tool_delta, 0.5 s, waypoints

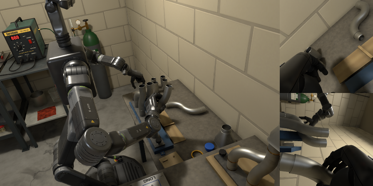R 21 649 899, 64 34 69, -54 -45 71, 32, tips 16 22 124, 22 69 125, 4 70 125, -12 70 121, -27 67 109. L -109 750 1274, 0 100 1, -97 0 -24, 26, tips 15 -18 124, 15 -75 125, 6 -43 75, -10 -40 66, -21 -39 60. Base. Camera 876, -7 53 84, 99 13 0

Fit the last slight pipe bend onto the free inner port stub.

R552559489479470495485t499531489i499481494m500491497r500497499l500500500 L500500500500500500499t500500500i500500500m500500500r500500500l500500500 B500500500
